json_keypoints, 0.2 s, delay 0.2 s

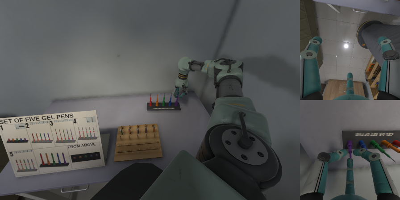R 408 -674 114, 2 2 -100, 96 27 2, 20, tips 0 -18 146, 16 9 147, -16 9 147. L 359 268 370, 0 1 -100, 0 -100 -1, 142, tips 0 82 147, 71 -41 147, -71 -41 147. Base. Head -45 42. Camera 84 -60 668, 52 -52 -67, -71 -71 0
{"right": {"points": [405.3, -675.6, 234.0, 388.4, -679.1, 113.6, 426.6, -668.3, 114.5], "thumb": [0.0, -17.5, 146.4], "index": [15.6, 9.0, 146.8], "middle": [-15.6, 9.0, 146.7]}, "left": {"points": [358.8, 267.0, 489.6, 358.7, 186.7, 369.2, 359.4, 348.8, 370.1], "thumb": [0.0, 82.0, 146.6], "index": [71.1, -41.0, 146.5], "middle": [-71.1, -41.0, 146.5]}, "base": [0.0, 0.0, 0.000], "head": [-0.783, 0.734]}

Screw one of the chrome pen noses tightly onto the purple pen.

{"right": {"points": [405.1, -674.1, 261.0, 388.0, -677.6, 140.6, 426.1, -666.5, 141.4], "thumb": [0.0, -17.2, 146.5], "index": [15.4, 9.0, 146.8], "middle": [-15.7, 9.5, 146.8]}, "left": {"points": [358.8, 267.0, 489.7, 358.6, 186.6, 369.3, 359.3, 348.7, 370.1]}}
